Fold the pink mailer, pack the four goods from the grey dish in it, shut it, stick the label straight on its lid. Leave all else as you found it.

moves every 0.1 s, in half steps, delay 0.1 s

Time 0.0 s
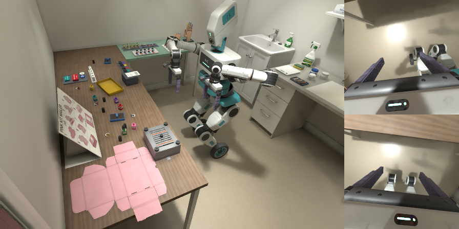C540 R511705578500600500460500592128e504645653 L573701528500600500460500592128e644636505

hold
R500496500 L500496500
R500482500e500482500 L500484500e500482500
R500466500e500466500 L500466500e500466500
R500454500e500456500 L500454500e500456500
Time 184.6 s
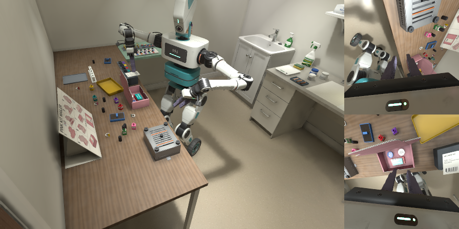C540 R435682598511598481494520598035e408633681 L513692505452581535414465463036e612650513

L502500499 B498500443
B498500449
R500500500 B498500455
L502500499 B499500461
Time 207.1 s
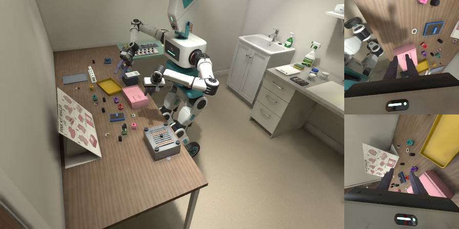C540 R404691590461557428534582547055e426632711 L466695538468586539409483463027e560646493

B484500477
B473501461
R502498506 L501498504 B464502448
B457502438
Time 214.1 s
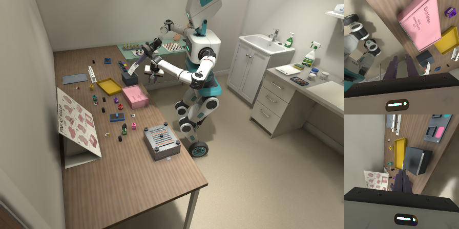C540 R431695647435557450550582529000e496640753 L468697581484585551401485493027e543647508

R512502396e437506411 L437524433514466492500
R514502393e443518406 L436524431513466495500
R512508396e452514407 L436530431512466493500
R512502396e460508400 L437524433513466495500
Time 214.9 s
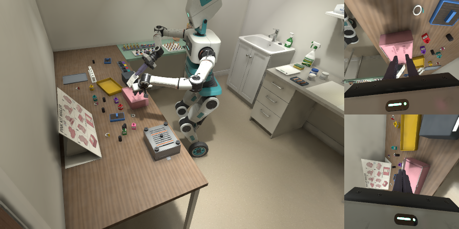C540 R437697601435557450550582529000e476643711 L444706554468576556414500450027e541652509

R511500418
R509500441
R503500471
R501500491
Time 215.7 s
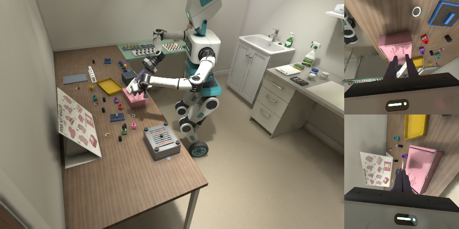C540 R439697585435557449549582529000e475645692 L444706554467576555414500449027e541653509

R500532500
R503540501501500497500
R503542503502500495500
R506540504503500492500
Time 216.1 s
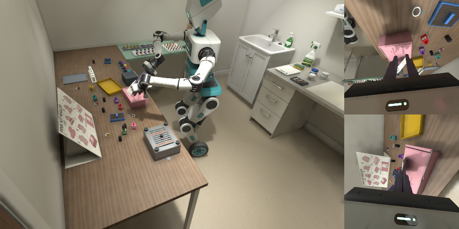C540 R439704585436558450551581530000e475648692 L444706554467576555414500449027e541653509

R508538503507500491500
R510534503506500489500
R508530503506500489500
R506528504506500489500
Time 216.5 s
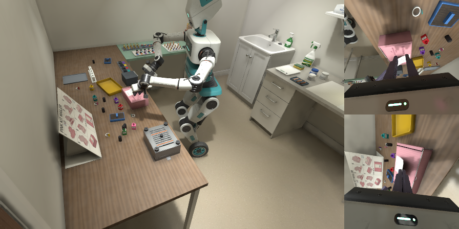C540 R441712586440565452556576533000e476651691 L444706554467576555414500450027e541653509

R504524505506500489500
R503514503e500490494
R500504500501500497500e500488494
R500500500e500498500
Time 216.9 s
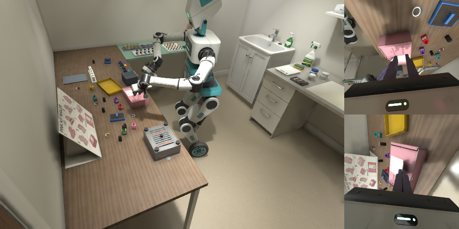C540 R442717586444570455561571535000e476651690 L444706554467576555414500450027e541653509

hold
hold
L488506524
L472514550
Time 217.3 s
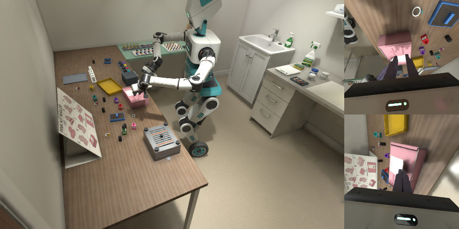C540 R442716586445570455561571536000e476651690 L443707556467576556414500449027e540653509

R501500502 L460520574499498498500
L455524587e442504532
L452524590
L455524582
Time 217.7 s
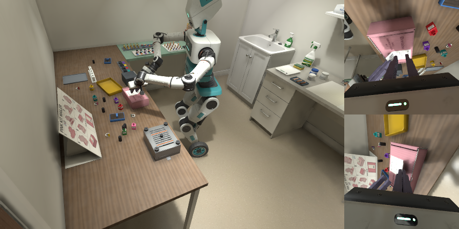C540 R442716587445570455561571536000e476651690 L435711572468577555414501449027e531655514

L470530555
R501500502 L486536525
L497534508
R501500502500498500510 L499526503
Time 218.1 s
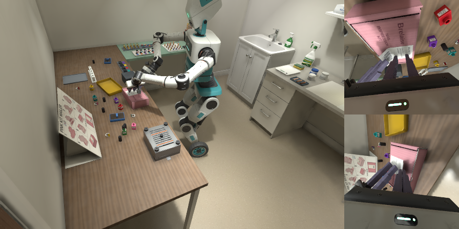C540 R442716587445570455561571536000e476651690 L429718582468577555414501449027e522658521

R502500499500498500507
L501516497
hold
hold
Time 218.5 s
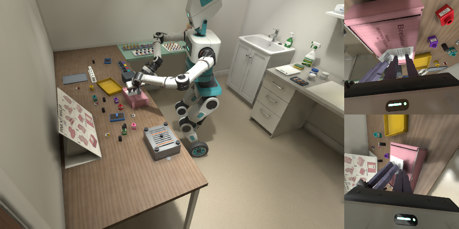C540 R442717587445570455561571536005e476651690 L429719582467576556414500449026e522659521

R504498499
R502498499500500500508
hold
R499502498
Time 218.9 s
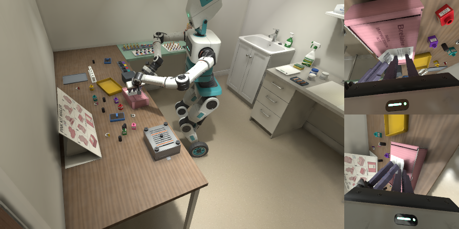C540 R442716587445570455561571536004e476651690 L429719582466576556414500449026e522659521

R499502498
hold
hold
R498500501500500500507
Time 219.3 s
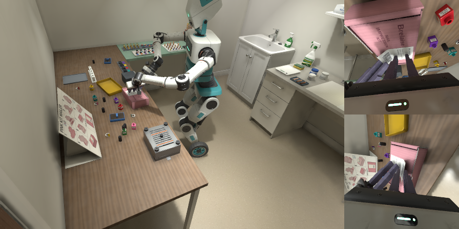C540 R442716587445570455561571536012e476651690 L429719582466576555414500449027e522659521

R501496502
R504490505
R510476509
R513464516501500497500 L503514497
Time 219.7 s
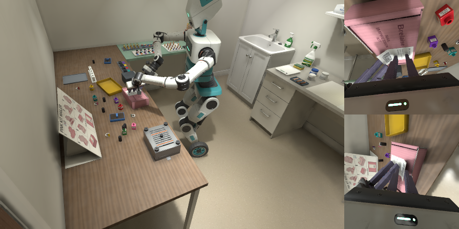C540 R443714588445570455560571536019e476650691 L429719582466576556414500449026e522659521

R502462527502496488500 L503506497
R484468536505494479500 L504496499
R468470545506492472500 L512484504
R458474551505490468508 L522472511500500500500
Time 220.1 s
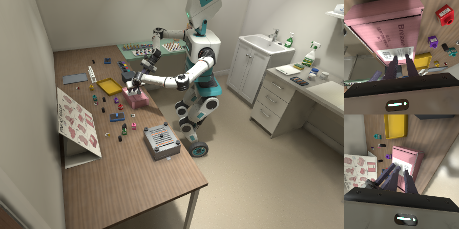C540 R442707594454577455567563540019e475644698 L429718582467577555414500449027e522658521

R450478559499490466500 L536480520
R447482562497490465516 L542496524
R444486565497490465500 L528514517
R443488563496490467520 L514526507
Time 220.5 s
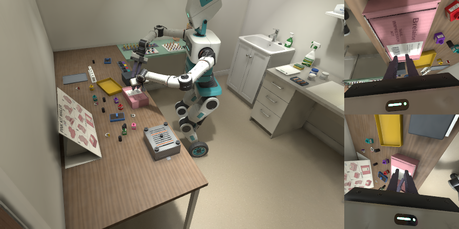C540 R431702608478585453578544545025e475641708 L437715587467577555414500448027e526656517

R454492553496490474500 L503528503
R468494539497492482500 L500522500
R484496519498496490500 L502512499
hold
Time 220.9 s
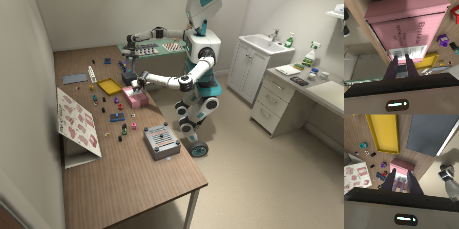C540 R422699618497586449582531549039e475645707 L437719587466576555414499449027e527658517

R497502499 L502512499
hold
hold
R497500499500500500525 L503492497
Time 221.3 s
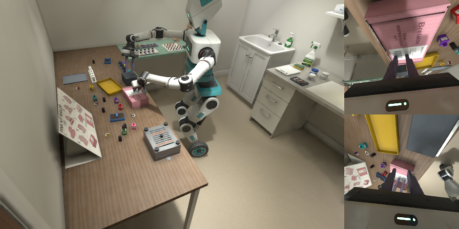C540 R421700618498586449582531549039e475645706 L437719587466576555414499449027e527658517

R498500501500500500540 L507472491499500498513
R500500500500500500540 L517456467
R502500499500500500540 L535456441500500500527
R502500499500500500521 L545462424
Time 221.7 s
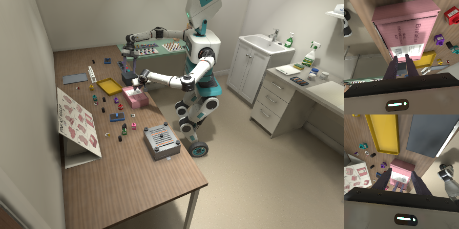C540 R421700618498586449582531549079e475645706 L441713582466576555414499448030e530656515

R500500500 L549464418499500498527
L549466418
L549466418502502499514
L550466415
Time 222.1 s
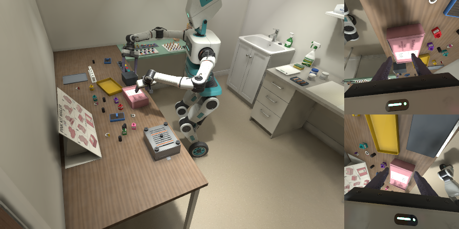C540 R421700618498586449582531549090e475645706 L451705564467577555414500448078e545652507

L547468419500500500508
L539474435
L527480455
L514490475
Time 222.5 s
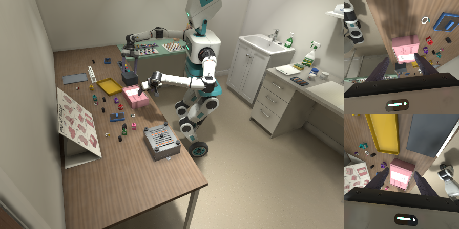C540 R421699618498586449582531549090e475645706 L461698548466576555414499449090e558649504

hold
hold
hold
hold
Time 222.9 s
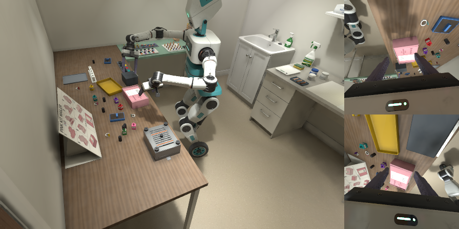C540 R421700618498586449582531549090e475645706 L462697546467576555414500449090e560648504

hold
hold
hold
hold
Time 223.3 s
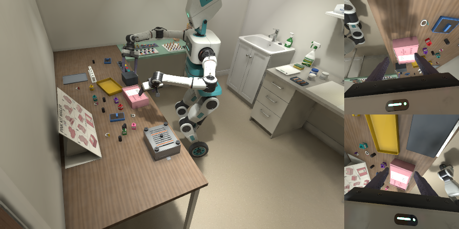C540 R421700618498586449582531549090e475645706 L462697546467577555414500449090e560648504

hold
hold
hold
hold
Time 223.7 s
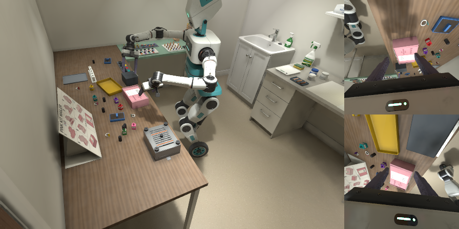C540 R421700618498586449582531549090e475645706 L462697546467577555414500449090e560648504

done
